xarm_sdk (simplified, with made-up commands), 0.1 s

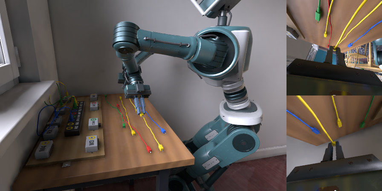R 556 -84 835, 40 -57 -72, 87 48 11, 11. L 311 264 839, -40 56 -73, -74 -66 -9, 11. Base. Camera 23 972 1155, 35 -89 -30, -93 -37 0
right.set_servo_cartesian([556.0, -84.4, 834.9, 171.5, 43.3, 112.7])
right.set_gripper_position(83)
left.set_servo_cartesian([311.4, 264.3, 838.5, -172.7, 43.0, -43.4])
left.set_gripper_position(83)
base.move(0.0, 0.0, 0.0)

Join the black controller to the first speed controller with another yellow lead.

right.set_servo_cartesian([563.7, -79.1, 857.6, 166.2, 36.5, 103.3])
right.set_gripper_position(0)
left.set_servo_cartesian([338.5, 257.5, 869.3, -168.4, 36.6, -35.7])
left.set_gripper_position(0)
